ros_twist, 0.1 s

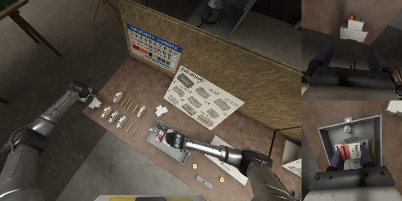R 282 -80 67, 21 35 -91, 85 -53 0, 45. L 532 433 118, 7 16 -99, -91 41 0, 94. Base. Head 0 69. Camera 216 0 891, 36 0 -93, 0 -100 0

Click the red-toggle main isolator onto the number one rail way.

right_twist: {linear: {x: -0.005, y: -0.001, z: -0.020}, angular: {x: 0.04, y: 0.00, z: 0.02}}
right_gripper: {position: 0.056}
left_twist: {linear: {x: 0.000, y: 0.000, z: 0.000}, angular: {x: 0.00, y: 0.00, z: 0.00}}
left_gripper: {position: 0.094}
cmd_vel: {linear: {x: 0.000, y: 0.000}, angular: {z: 0.00}}
head: {pan: 0.00, tilt: 0.00}
